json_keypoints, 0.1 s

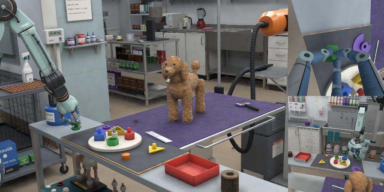R 414 108 80, 36 32 -88, 90 -36 24, 9, tips 0 -15 146, 7 4 142, -11 10 146. Base. Camera 40 -1560 597, 39 89 -24, 91 -41 -5
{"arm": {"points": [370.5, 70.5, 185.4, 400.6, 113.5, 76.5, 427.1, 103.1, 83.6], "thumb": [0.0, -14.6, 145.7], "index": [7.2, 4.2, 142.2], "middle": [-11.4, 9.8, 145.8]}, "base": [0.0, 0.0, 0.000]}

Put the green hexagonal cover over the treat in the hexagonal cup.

{"arm": {"points": [376.8, 57.2, 223.3, 411.7, 98.1, 115.6, 429.6, 90.6, 120.4], "thumb": [0.0, -7.7, 142.4], "index": [5.5, 3.3, 141.9], "middle": [-4.6, 0.3, 141.1]}, "base": [-0.1, 0.2, 0.000]}
